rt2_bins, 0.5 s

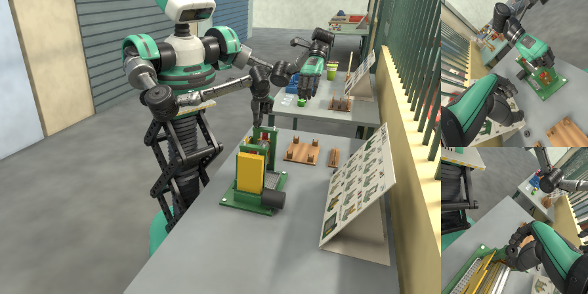R 418 61 233, 0 -1 -100, -57 82 0, 25, tips 15 23 125, 24 62 125, 6 64 125, -10 43 56, -22 42 51. L 499 222 329, 0 0 -100, -36 93 0, 40, tips 15 -19 124, 21 -74 126, 4 -74 125, -13 -75 122, -27 -77 110. Base. Camera 1243 -782 706, -70 56 -44, 63 78 -1

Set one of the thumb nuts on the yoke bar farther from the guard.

0 124 133 128 128 128 128 121 128 115 127 128 142 128 128 140 128 128 126 132 128 127 131 128 128 128 128 128 128 147 128 128 128 128 128 128 128 128 128 128 128 128 128 128 128 128 128 128
